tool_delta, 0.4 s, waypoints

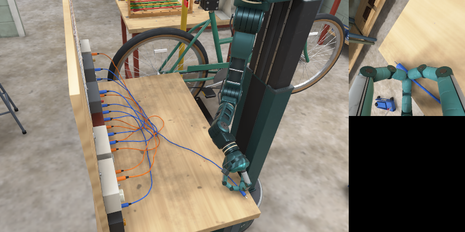R 297 930 639, 26 84 -48, -40 54 74, 5, tips 0 -10 134, 9 5 137, -10 6 137. Base. Camera 938, 3 66 75, 100 -5 0

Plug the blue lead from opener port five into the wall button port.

R500493473500500500495t500505498i490494492m510494492 B500500500
